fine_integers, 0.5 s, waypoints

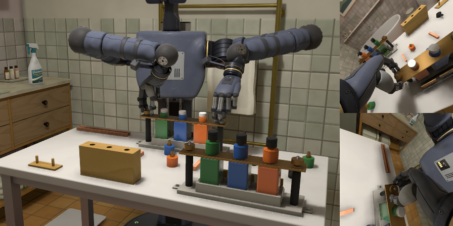R 393 -35 975, 0 0 -100, -80 -61 0, 35, tips 15 22 124, 24 72 125, 7 72 125, -10 40 66, -21 39 59. L 463 216 975, 1 0 -100, -95 30 -1, 35, tips 15 -21 124, 23 -71 125, 6 -72 125, -10 -40 66, -22 -40 59. Base. Camera 1655 211 1277, -96 -13 -24, -13 99 0
39258,-3490,97524,-28130,13929,-13,3512,1469,2165,12396,2400,7163,12522,662,7191,12488,-957,3998,6583,-2126,3865,5947,46253,21630,97455,-18492,25315,-63,3505,1486,-2136,12418,2338,-7126,12482,608,-7156,12509,-1017,-4021,6606,-2179,-3959,5914,0,0,0

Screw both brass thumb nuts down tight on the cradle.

39284,-3540,97469,-28127,13972,-13,1673,1469,3265,12396,2400,6063,12522,662,6091,12488,-960,3989,6579,-2107,3867,5957,46230,21682,97384,-18506,25310,2,1618,1486,-3335,12418,2338,-6126,12482,608,-6056,12509,-1021,-4046,6528,-2107,-3969,5871,6,1,-5
